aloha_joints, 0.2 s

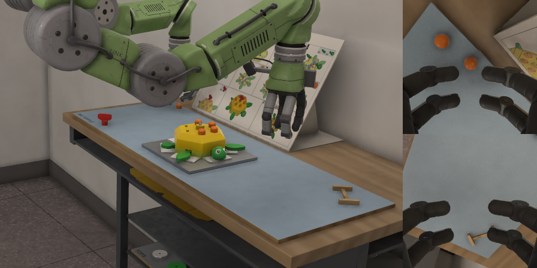R joints 7 -9 61 66 105 165 65, 495 -249 129, 0 0 -100, 84 54 0, 40, tips 19 -28 131, 18 28 131, -18 28 131, -18 -28 131. L joints 14 31 28 33 143 113 -97, 625 330 38, 0 0 -100, 70 -72 1, 23, tips 19 20 131, 18 -20 131, -18 -19 131, -18 20 130. Torso joints 724. Base. Camera -344 -1142 522, 55 77 -31, 82 -57 5
[0.241, 0.548, 0.497, 0.571, 2.503, 1.966, -1.686, 0.19, 0.019, 0.020, 0.131, 0.018, -0.020, 0.131, -0.018, -0.019, 0.131, -0.018, 0.020, 0.130, 0.125, -0.150, 1.062, 1.153, 1.831, 2.875, 1.135, 0.32, 0.019, -0.028, 0.131, 0.018, 0.028, 0.131, -0.018, 0.028, 0.131, -0.018, -0.028, 0.131, 0.724, 0.000, 0.000, 0.000]

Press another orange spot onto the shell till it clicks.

[0.240, 0.572, 0.445, 0.560, 2.531, 1.910, -1.657, 0.19, 0.019, 0.020, 0.131, 0.018, -0.019, 0.130, -0.018, -0.019, 0.131, -0.018, 0.019, 0.130, 0.125, -0.150, 1.061, 1.153, 1.831, 2.875, 1.136, 0.32, 0.019, -0.028, 0.131, 0.018, 0.028, 0.131, -0.018, 0.027, 0.131, -0.018, -0.028, 0.131, 0.724, 0.000, 0.000, 0.000]
